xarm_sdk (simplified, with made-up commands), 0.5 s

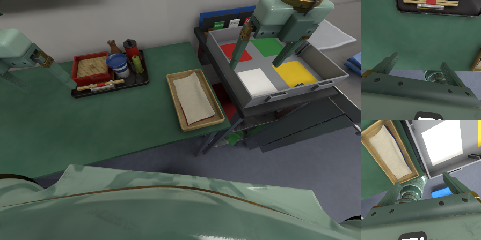R 464 -162 226, 1 1 -100, 18 -98 -1, 108. L 361 375 195, 0 -2 -100, 18 -98 2, 109. Base. Head 6 64. Camera 176 6 440, 43 4 -90, 10 -100 0
right.set_servo_cartesian([463.5, -161.5, 226.3, -179.5, -0.5, 10.1])
right.set_gripper_position(835)
left.set_servo_cartesian([360.9, 374.6, 194.8, 179.1, 0.3, 10.1])
left.set_gripper_position(844)
base.move(0.0, 0.0, 0.0)
head.move(5.6, 64.2)

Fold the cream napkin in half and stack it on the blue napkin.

right.set_servo_cartesian([470.8, -175.0, 234.6, -179.8, -0.4, 7.8])
left.set_servo_cartesian([335.4, 416.6, 198.8, 179.2, 0.7, 8.8])
base.move(0.1, -0.2, 0.0)
head.move(5.6, 64.1)
